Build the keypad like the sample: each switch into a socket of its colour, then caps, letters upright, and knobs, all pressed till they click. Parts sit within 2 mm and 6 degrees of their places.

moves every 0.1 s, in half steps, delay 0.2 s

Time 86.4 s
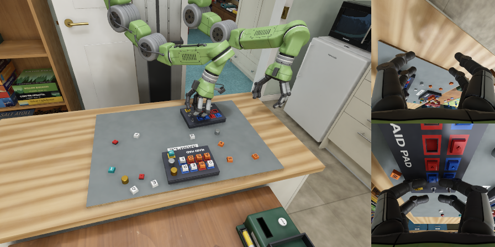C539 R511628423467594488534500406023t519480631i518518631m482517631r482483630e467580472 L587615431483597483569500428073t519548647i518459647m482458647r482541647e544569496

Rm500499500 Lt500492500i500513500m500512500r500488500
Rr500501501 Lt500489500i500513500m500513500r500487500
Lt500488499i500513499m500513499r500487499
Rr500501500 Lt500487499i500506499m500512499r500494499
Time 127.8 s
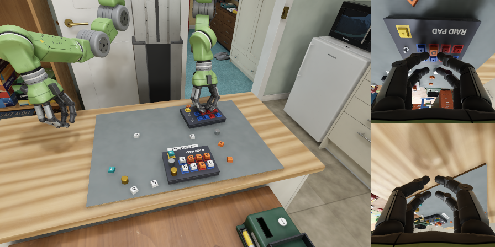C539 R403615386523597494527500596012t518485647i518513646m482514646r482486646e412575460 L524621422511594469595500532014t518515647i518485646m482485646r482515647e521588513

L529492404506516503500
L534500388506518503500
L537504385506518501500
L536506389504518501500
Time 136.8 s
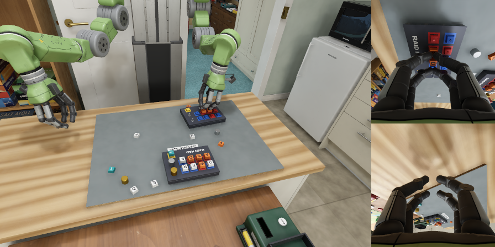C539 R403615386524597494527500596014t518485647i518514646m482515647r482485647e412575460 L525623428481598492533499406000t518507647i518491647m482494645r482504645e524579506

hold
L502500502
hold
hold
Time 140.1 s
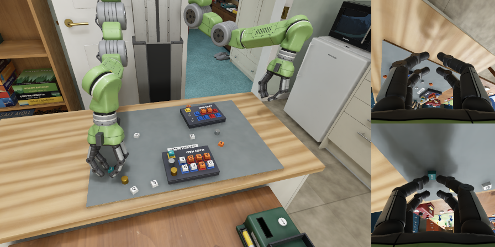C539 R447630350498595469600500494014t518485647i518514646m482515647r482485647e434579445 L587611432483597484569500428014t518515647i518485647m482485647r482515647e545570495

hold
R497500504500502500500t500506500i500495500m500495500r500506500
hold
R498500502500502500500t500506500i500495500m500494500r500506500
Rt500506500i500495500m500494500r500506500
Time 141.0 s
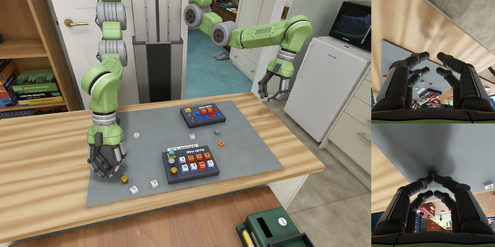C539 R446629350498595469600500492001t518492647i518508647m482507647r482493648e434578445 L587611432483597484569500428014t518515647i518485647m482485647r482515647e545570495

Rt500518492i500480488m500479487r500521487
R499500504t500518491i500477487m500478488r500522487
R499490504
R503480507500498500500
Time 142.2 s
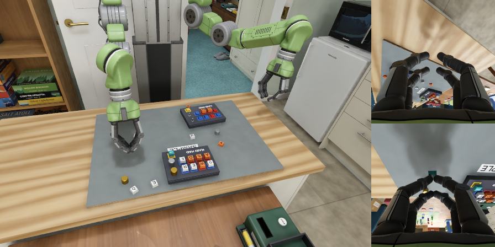C539 R464620371512595471591501542000t518493647i518509647m482506646r482495646e436585461 L587611432483597484569500428014t518515647i518485647m482485647r482515647e545570495

R577490598502430500500
R577492598502432500500m500479489
R574492600502432498500
R572492600502432498500
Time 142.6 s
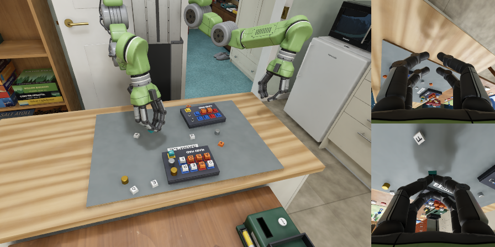C539 R481617392524595481558501581000t518493647i518509647m482506645r482495646e438587470 L587611432483597484569500428014t518515647i518485647m482485647r482515647e545570495

R569494595500434498500
R564498590500436500500
R557500582502442500500
R551500573502450498500
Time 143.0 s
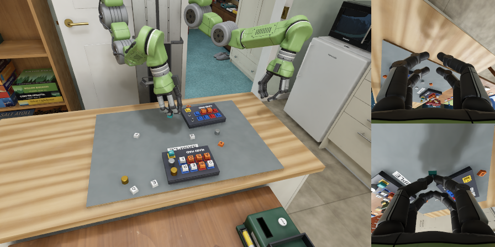C539 R496616412530595495513501599000t518493647i518509647m482506646r482495646e440587476 L587611432483597484569500428014t518515647i518485647m482485647r482515647e545570495

R543502561502458498500t500515493i500479489m500482491r500518490
R533504551500466498500t500513494i500482491m500484493r500516492
R523508537500474498500t500508496i500489495m500491496r500509496
R515512525500482500500
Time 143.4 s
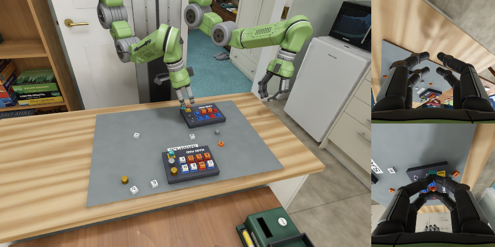C539 R507616427530595506478500598000t518493647i518509647m482506646r482495646e443586478 L587611432483597484569500428014t518515647i518485647m482485647r482515647e545570495

R508510514
R499508506
R498504502500500498500
hold
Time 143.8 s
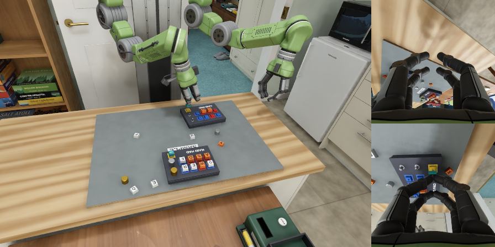C539 R510619432529595509468500595000t518493647i518509647m482506646r482495646e443587479 L587611432483597484569500428014t518515647i518485647m482485647r482515647e545570495

hold
hold
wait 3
R496504501504500501500
R496508499506502501500
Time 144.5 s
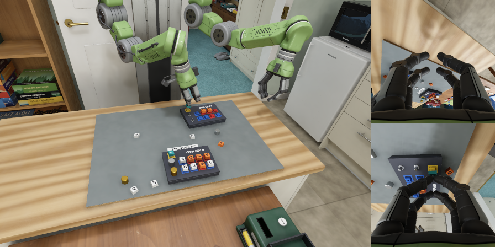C539 R510619432529595510468500595000t518493647i518509647m482506646r482495646e443587479 L587611432483597484569500428014t518515647i518485647m482485647r482515647e545570495

R498508500504502499500
R498508500
R498506502
R498504502
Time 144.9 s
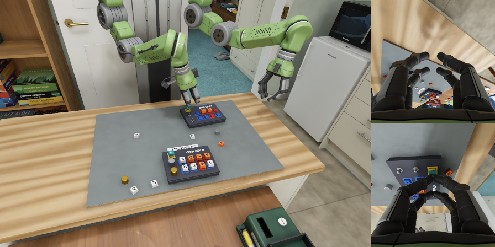C539 R510621432529595513469497595000t518493647i518509647m482506646r482495646e443587478 L587611432483597484569500428014t518515647i518485647m482485647r482515647e545570495

hold
R500500502
hold
R498500502
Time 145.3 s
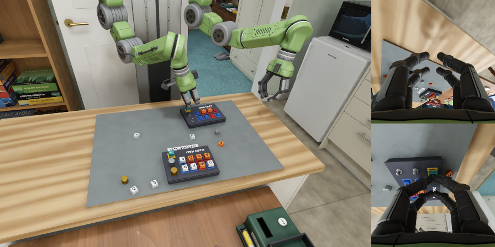C539 R510622432530595512468497595000t518493647i518509647m482506646r482495646e443587479 L587611432483597484569500428014t518515647i518485647m482485647r482515647e545570495

Rt500510496i500486493m500488494r500512494
Rt500508497i500488495m500491496r500510496
hold
Rt500510495i500486493m500488494r500512494
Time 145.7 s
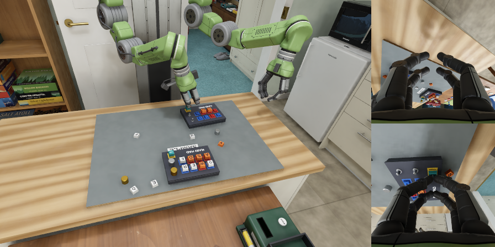C539 R510622432529595512468497595000t518493647i518509647m482506646r482495646e443587479 L587611432483597484569500428014t518515647i518485647m482485647r482515647e545570495

R498502502t500513494i500481491m500484492r500517491
R497508504t500518490i500474485m500477486r500524485
R495514505t500521488i500470482m500473484r500527483
R493522507t500523487i500467480m500471482r500529481
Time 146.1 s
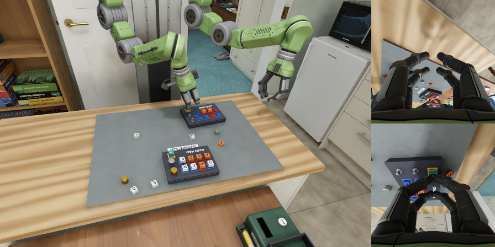C539 R510622432530595512468498595000t518493647i518510647m482506646r482495646e443587479 L587611432483597484569500428014t518515647i518485647m482485647r482515647e545570495

R490530508m500471482
R488534510
R488536512
hold
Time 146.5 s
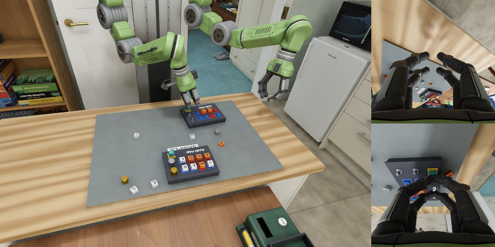C539 R510622432530595511468499595000t518493647i518509647m482505645r482495646e442588479 L587611432483597484569500428014t518515647i518485647m482485647r482515647e545570495

R490536510506500503500
R493526507
R495516503
R498508502
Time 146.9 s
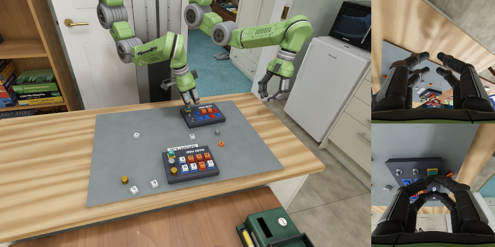C539 R510622432530595510468500595000t517493647i518509647m482505645r482495646e442588479 L587611432483597484569500428014t518515647i518485647m482485647r482515647e545570495

R500500502
hold
hold
R498500502
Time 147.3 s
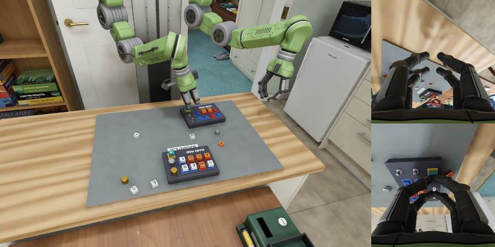C539 R510622432529595512468498595000t518493647i518510647m482505645r482495646e443587479 L587611432483597484569500427014t518515647i518485647m482485647r482515647e545570495

hold
hold
Rt501521488i500470482m500474484r500526484
Ri500469481m500473483r500527483
Rt501515492i500477487m500481489r500519489
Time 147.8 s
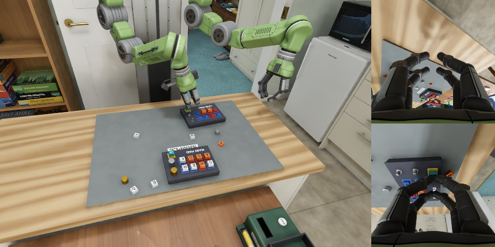C539 R510622432529595512468497595000t518493647i518510647m482505645r482495646e443587478 L587611432483597484569500428014t518515647i518485647m482485647r482515647e545570495

Rt500502497i500492495m500497497r500503497
Rt500493500i500504499m500508501r500491501
Rt500491500i500506500m500509501r500490501
Rt501491501i500507500
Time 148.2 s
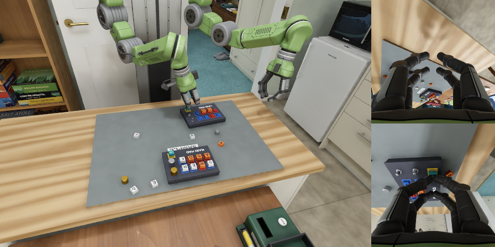C539 R510622432529595513468497595001t518492646i518509646m482507645r482493645e443587479 L587611432483597484569500428014t518515647i518485647m482485647r482515647e545570495

Rt500496501i500504501
hold
Rt500501500
hold
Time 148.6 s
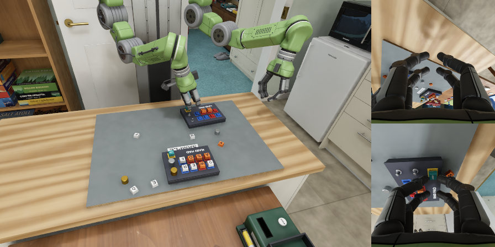C539 R510622432529595513468497595015t518484647i518516647m482514646r482485647e443587479 L587611432483597484569500428014t518515647i518485647m482485647r482515647e545570495

R498496502
R496486497500502498500
R494476487500508498500
R484474454500524498500
R476480422500540498500
R469488398499552496500
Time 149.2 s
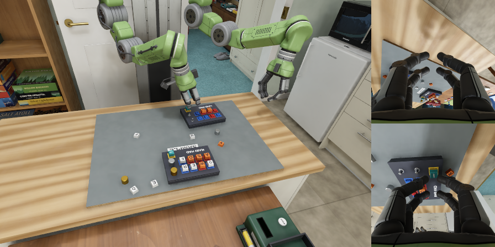C539 R510619429530595511473497596015t518485647i518516647m482515646r482485647e443586476 L587611432483597484569500428014t518515647i518485647m482485647r482515647e545570495

R464490383499558496500
R461494378497562495500
R460496380497562495500
R462500383495562495500
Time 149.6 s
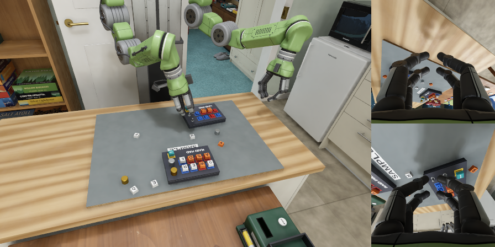C539 R503616406535594499511497599015t518485647i518515647m482515646r482485647e443585467 L587611432483597484569500428014t518515647i518485647m482485647r482515647e545570495

R462500383494562497500
R460504380494562497500
R460506382494562497500
R461510386493560497500
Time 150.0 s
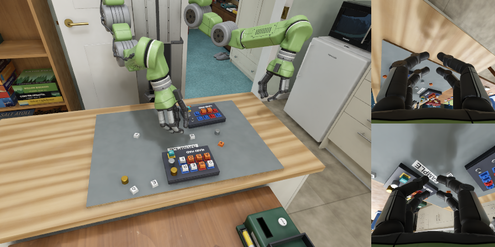C539 R495617379533593481554498584015t518485647i518515647m482515646r482485647e444582456 L587611432483597484569500428014t518515647i518485647m482485647r482515647e545570495

R464512393492558498500
R466516404494552499500
R471518417494546499500
R476522434494538499500
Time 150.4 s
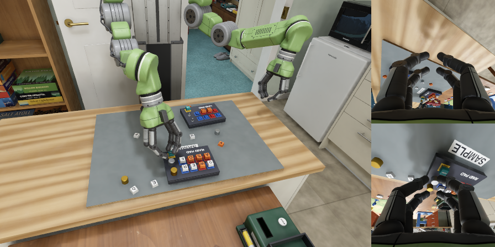C539 R487619354523591466585499553015t518485647i518515647m482515646r482485647e445576445 L587611432483597484569500428014t518515647i518485647m482485647r482515647e545570495

R479524449494530501500
R488528469496518501500
R495528485498510500500
R497522495
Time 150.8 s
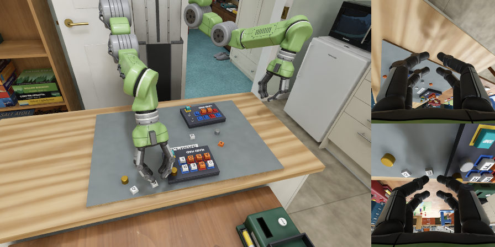C539 R482625340513590459595500530015t518485647i518515647m482515646r482485647e447570438 L587611432483597484569500428014t518515647i518485647m482485647r482515647e545570495

R498512502
R499506504
hold
hold
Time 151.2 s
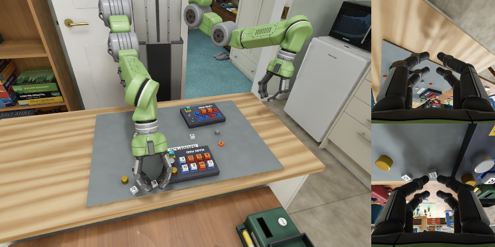C539 R481629338512590458596500527015t518485647i518515647m482515646r482485647e447569438 L587611432483597484569500428014t518515647i518485647m482485647r482515647e545570495

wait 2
R499498504t500505500i500494500m500496500r500505500
R499500506500498500500
Rt500505500i500494500m500496500r500505500
Rt500501500m500495500r500506500
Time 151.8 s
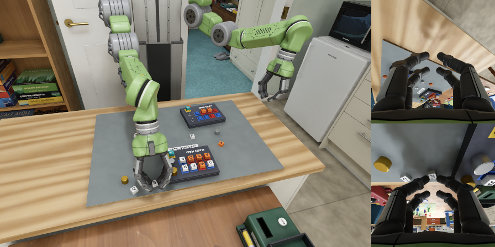C539 R482629339512590458596500528008t518488647i518512647m482512646r482488647e447570438 L587611432483597484569500428014t518515647i518485647m482485647r482515647e545570495

Ri500499499r500505500
Rt500499500m500495500r500506500
Rt500501500i500497499m500499500r500502500
Rt500506498i500490497m500493497r500507497
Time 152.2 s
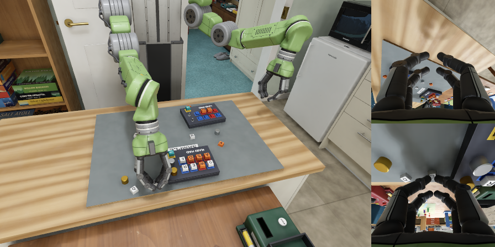C539 R482629339512590458596500528006t518489647i518511647m482508647r482493647e447570438 L587611432483597484569500428014t518515647i518485647m482485647r482515647e545570495

Rt500507497i500489496m500492496r500508495
R498498502t500507497i500489496m500491496r500509495
R498490502t500507497i500489495m500490495r500510495
R499476506t500508497i500488495m500490495r500511495
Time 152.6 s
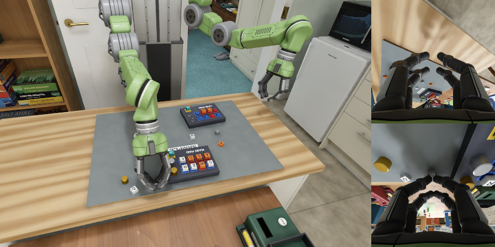C539 R482629339512590458596500528001t518491646i518508646m482507646r482495646e447570438 L587611432483597484569500428014t518515647i518485647m482485647r482515647e545570495

R509458518t500507497i500489495m500491496r500509496
R519446536
R536448566t500508497i500488495m500490496r500511495
R549454591500498500500t500509495i500486493m500488494r500513493
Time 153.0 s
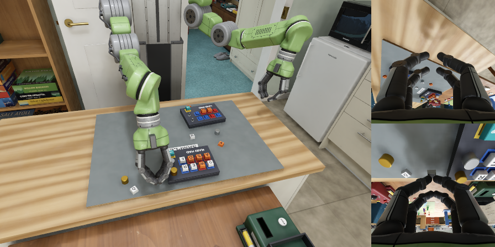C539 R484622343513590458596500528001t518491646i518508646m482506646r482495646e448572441 L587611432483597484569500428014t518515647i518485647m482485647r482515647e545570495

R557466605t500511495i500483492m500485493r500515492
R560474610500498500500t500513494i500481490m500483491r500517491
R562484610t500514493i500479489m500481490r500519490
R562488610502498500500t500515492i500478488m500480489r500520489
